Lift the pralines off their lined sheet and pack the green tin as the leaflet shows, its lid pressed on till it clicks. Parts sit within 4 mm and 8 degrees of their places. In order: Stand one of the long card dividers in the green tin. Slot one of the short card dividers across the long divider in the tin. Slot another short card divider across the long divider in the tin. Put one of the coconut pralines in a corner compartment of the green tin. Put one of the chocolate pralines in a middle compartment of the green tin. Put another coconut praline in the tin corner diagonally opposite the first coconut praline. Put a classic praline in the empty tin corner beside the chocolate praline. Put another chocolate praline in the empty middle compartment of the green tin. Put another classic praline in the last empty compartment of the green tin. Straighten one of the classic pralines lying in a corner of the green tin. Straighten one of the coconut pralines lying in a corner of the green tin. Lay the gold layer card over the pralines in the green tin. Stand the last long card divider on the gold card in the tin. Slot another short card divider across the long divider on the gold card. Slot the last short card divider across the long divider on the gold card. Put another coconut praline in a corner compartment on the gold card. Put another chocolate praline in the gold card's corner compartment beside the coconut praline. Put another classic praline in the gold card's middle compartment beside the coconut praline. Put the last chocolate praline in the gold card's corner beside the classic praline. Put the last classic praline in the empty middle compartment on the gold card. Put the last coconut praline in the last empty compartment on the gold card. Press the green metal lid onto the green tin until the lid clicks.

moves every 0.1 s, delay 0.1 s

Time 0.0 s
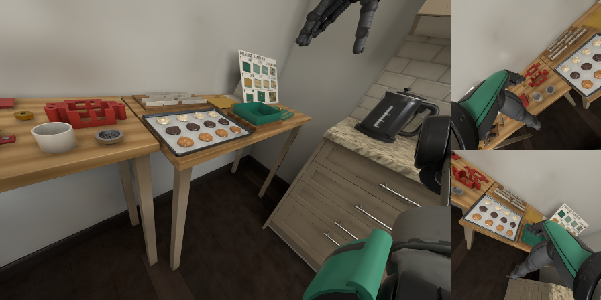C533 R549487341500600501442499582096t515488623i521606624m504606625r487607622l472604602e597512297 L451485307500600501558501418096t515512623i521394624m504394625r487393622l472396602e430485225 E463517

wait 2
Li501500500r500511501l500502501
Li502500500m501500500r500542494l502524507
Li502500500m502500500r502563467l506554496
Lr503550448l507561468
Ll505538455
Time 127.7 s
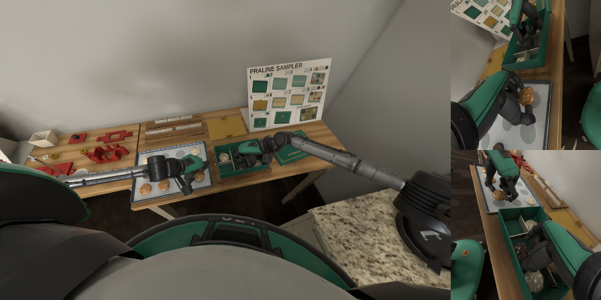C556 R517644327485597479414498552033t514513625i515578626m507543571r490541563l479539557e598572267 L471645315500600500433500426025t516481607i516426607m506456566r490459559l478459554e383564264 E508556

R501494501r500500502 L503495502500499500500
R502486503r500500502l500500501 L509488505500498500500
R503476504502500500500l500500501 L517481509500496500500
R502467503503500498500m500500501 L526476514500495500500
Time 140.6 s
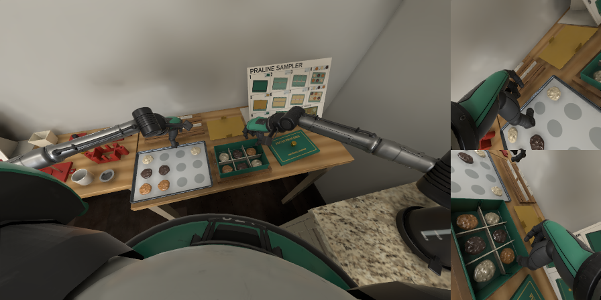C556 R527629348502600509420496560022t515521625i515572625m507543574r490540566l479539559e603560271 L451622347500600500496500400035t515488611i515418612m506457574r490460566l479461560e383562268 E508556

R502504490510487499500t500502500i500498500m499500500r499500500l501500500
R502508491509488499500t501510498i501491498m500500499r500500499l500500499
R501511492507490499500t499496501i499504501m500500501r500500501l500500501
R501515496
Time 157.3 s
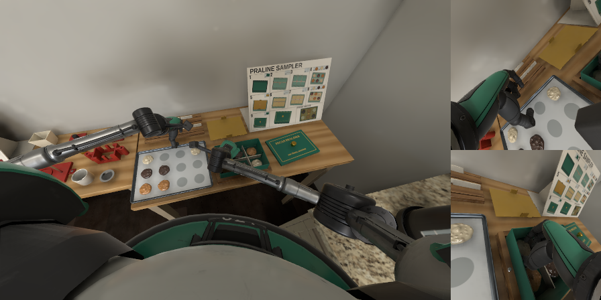C556 R497645340492598516547490588019t515523624i515571625m506543574r491540566l479539560e564589268 L451622347500600500496500400035t515488611i515418612m506457574r490460566l479461560e383562268 E508556

Rt501502500i500497500m500500499r499500499l500500499
Rt500503499m500500497r499500498l500500498
Ri500497499r500500497
Rm500500498l501500498
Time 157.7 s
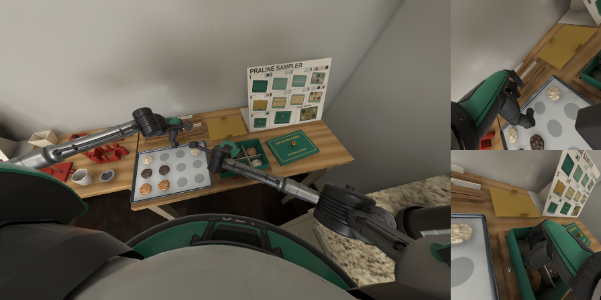C556 R497645340492598516547490588018t515524624i515571626m506544572r490540564l478539558e564589268 L451622347500600500496500400035t515488611i515418612m506457574r490460566l479461560e384562268 E508556

Rm500500499
Rt501502500
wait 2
R498500500499500500500
R497500500
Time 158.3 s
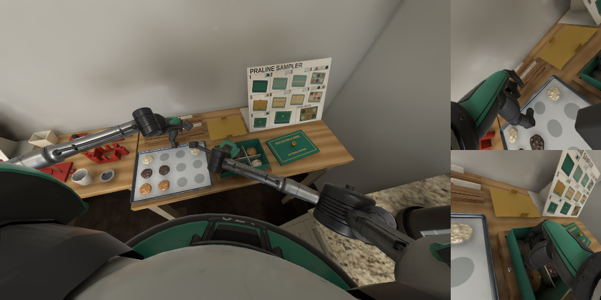C556 R497645340492598516547490588017t515525624i515570625m506544571r490540563l479539557e564589268 L451622347500600500496500400035t515488611i515418612m506457574r490460566l479461560e384562268 E508556

R496500500e498498504
Re498498503
R497500500
hold
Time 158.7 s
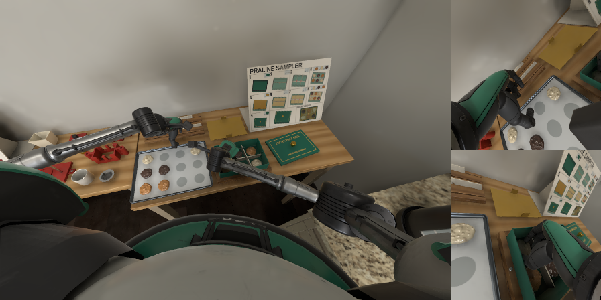C556 R496645340492599515547490588017t514525624i515570625m506544571r490540563l479539557e564589269 L451622347500600500496500400035t515488611i515418612m506457574r490460566l479461560e383562268 E508556

hold
hold
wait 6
Rt502500500i500498500
Rt502498500i500501500m500500502r500500502l500500501
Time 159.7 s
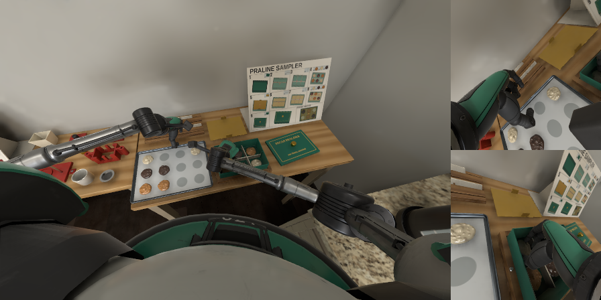C556 R496645340492599515546490588016t513525624i515570625m506544571r490540563l479539557e563589269 L451622347500600500496500400035t515488611i515418612m506457574r490460566l479461560e383562268 E508556

Rt502496500i500502500l500500502
R498500499i500502500m500500502
R498492498t503495501i500502501m500500502r500500502l500500502
R498482496501500499500t503494501
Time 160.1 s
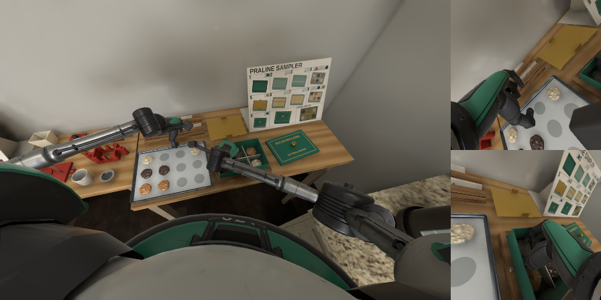C556 R496644340492599515546491588018t513525624i515572625m506543573r490540565l479539559e563589269 L451622346500600500496500400035t515488611i515418612m506457574r490460566l479461560e383562268 E508556

R498477496501497499500
R498478498500494498500t504495501
R500480499499490498500
R501481501499485498500e518489507
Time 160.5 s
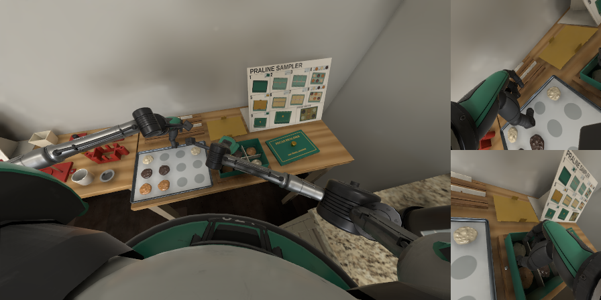C556 R496636339493599515540489591024t516519625i515573626m506543574r490540566l479539560e566588270 L451622347500600500496500400035t515488611i515418612m506457574r490460566l479461560e384562268 E508556

R507485504499482498500t500501500e524487507
R512491505499481498500t498502499
R517495506498481498500t498503499
R519496508498481498500
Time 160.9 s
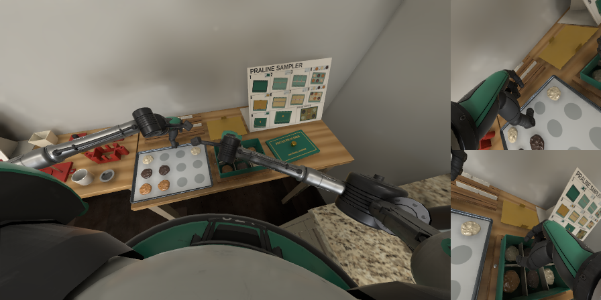C556 R499630340493599511514490598023t516520625i515573626m506543574r490540566l479539560e576583272 L451622346500600500496500400035t515488611i515418612m506457574r490460566l479461560e384562268 E508556

R520498508499481498500
R519498508499482498500
R520498508499482498500
R520498509499481498500
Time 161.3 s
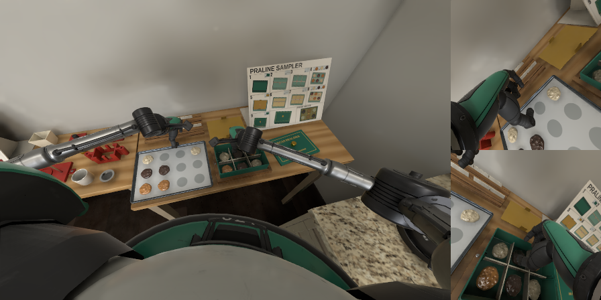C556 R508629343494600507486492599022t515521624i515573626m506543574r490540566l479539560e587577271 L451622347500600500496500400035t515488611i515418612m506457574r490460566l479461560e384562268 E508556

R520498509498481498500e520479502
R519498508498482498500e517479503
R519498508498482498500
R520499508499481498500
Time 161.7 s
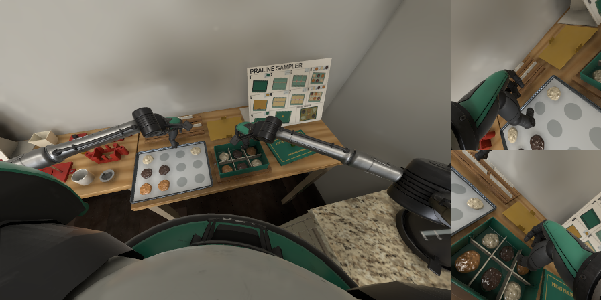C556 R516629347496600504458495591022t515521624i515573626m506543574r490540566l479539560e595569272 L451622347500600500496500400035t515488611i515418612m506457574r490460566l479461560e383562268 E508556

R519498508499481498500
R518498507499483498500
R515498506499486498500
R511499505499489499500
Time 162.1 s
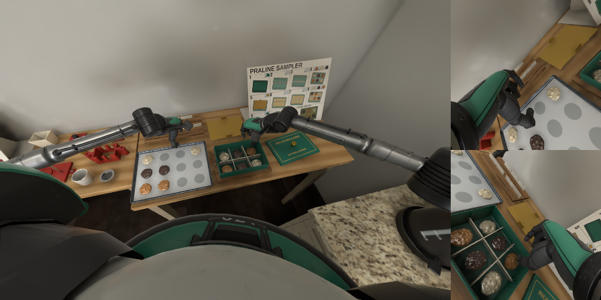C556 R524628350499600501436498577022t515521624i515573626m506543574r490540566l479539560e600562273 L451622347500600500496500400035t515488611i515418612m506457574r490460566l479461560e384562268 E508556

R506499503499494499500
hold
hold
hold
hold
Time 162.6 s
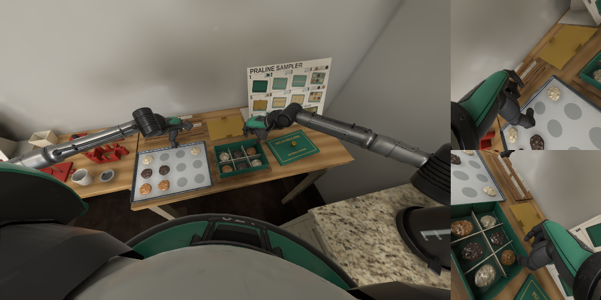C556 R527628351500600500430500571022t515521624i515573626m506543574r490540566l479539560e600560274 L451622347500600500496500400035t515488611i515418612m506457574r490460566l479461560e384562268 E508556

R497500498500504501500t500499500i500498499
R494501496501508502500t500506499i500491498m500500499r500500499l500500499
R491501495501512502500t500501500i500498499m500500501r499500500l501500500
R488501493501515503500t500506499i500495499m500501500l500500499
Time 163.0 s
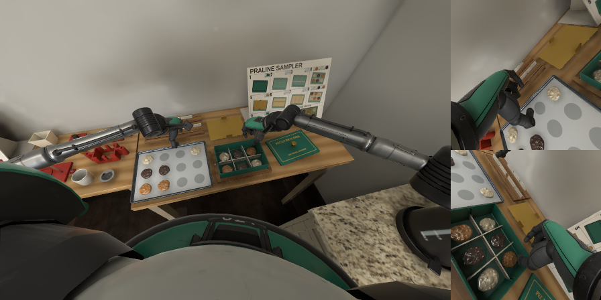C556 R525628350498600501436498577017t515523624i515568625m506543573r490540566l479539559e600561273 L451622346500600500496500400035t515488611i515418612m506457574r490460566l479461560e384562268 E508556

R486501493501517503500t501514497i502486497m500500497r500500497l500500498
R486501493501518503500t500502500i500499500m499500500r501500500l500499500e494512497
R486501493501518503500t500495501i499506501m500500501r500500501l500500501
R486501493501518503500
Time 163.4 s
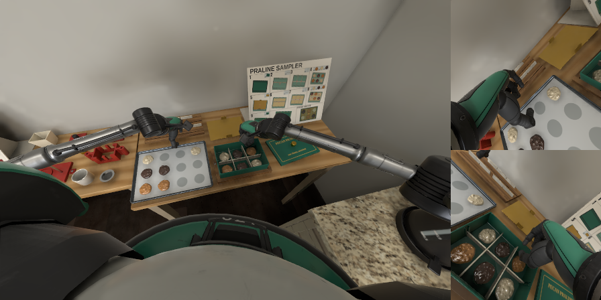C556 R518629347494600504461494592011t515528623i516565624m506543573r490540565l479539559e598567271 L451622347500600500496500400035t515488611i515418612m506457574r490460566l479461560e384562268 E508556

R486502493501518503500i499505501
R486502493501518504500
R486501493502517503500
R486501493501517503500
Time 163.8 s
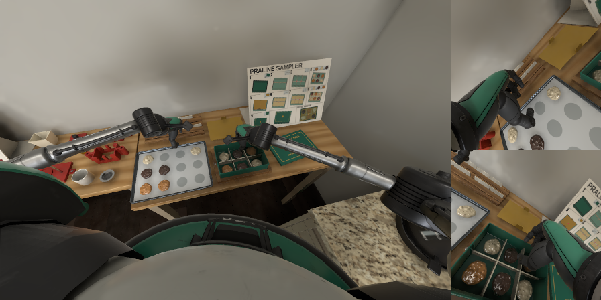C556 R512629344490599508488491599018t515523624i515570625m506544574r490540566l478539560e592575269 L451622347500600500496500400035t515488611i515418612m506457574r490460566l479461560e384562268 E508556

R485501493501518503500
R486501493501518503500e481513501
R486501493501518503500e480512502
R486501493501518503500
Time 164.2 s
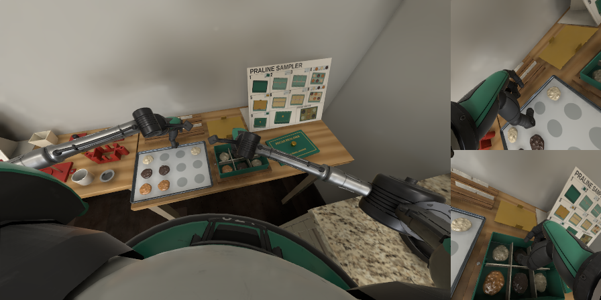C556 R507630342487598512512490599019t515523624i515570625m506544574r490540566l478539560e586580269 L451622347500600500496500400035t515488611i515418612m506457574r490460566l479461560e384562268 E508556

R486502493501517503500
R486502493502517503500
R487505494501516502500
R489509495501514502500
